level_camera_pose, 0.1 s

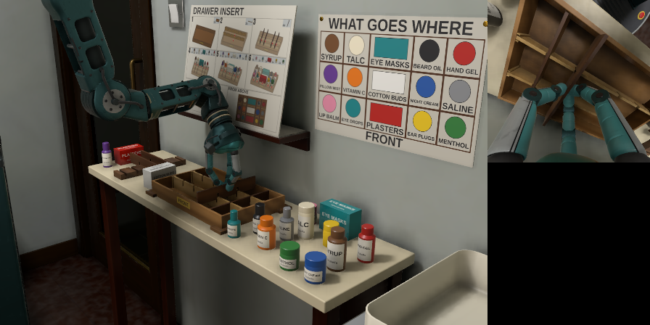R -50 453 1227, 2 100 -2, -64 2 77, 0, tips 0 -12 153, 6 3 151, -6 3 151. Base. Camera 1335, 0 31 95, 100 1 0
R487613557502600498436502577000t500500500i500500500m500500500 B500500500

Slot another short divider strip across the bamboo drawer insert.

R488615557501600498436502577018t500524486i479485482m522485482
